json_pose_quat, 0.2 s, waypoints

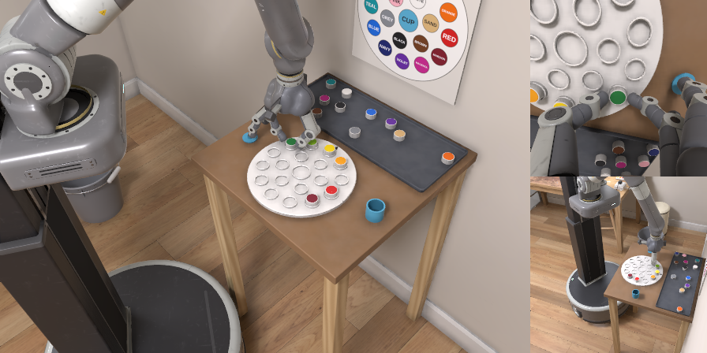R 514 131 842, -1 1 -100, -70 71 2, 28, tips 0 -28 175, 30 95 176, 0 24 178, -30 95 176. Base. Camera 312 -786 1687, 10 69 -72, 98 -21 -7
{"arm": {"position": [0.514, 0.131, 0.842], "rotation": [0.004, 0.379, -0.925, -0.010], "gripper": 0.028, "thumb": [0.000, -0.028, 0.175], "index": [0.030, 0.095, 0.176], "middle": [0.000, 0.024, 0.178], "ring": [-0.030, 0.095, 0.176]}, "base": [0.000, 0.000, 0.000]}

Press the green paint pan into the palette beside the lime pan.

{"arm": {"position": [0.514, 0.131, 0.857], "rotation": [0.001, 0.373, -0.928, -0.010], "gripper": 0.046, "thumb": [0.000, -0.036, 0.175], "index": [0.030, 0.112, 0.167], "middle": [0.000, 0.033, 0.178], "ring": [-0.030, 0.115, 0.165]}, "base": [0.000, 0.000, -0.001]}
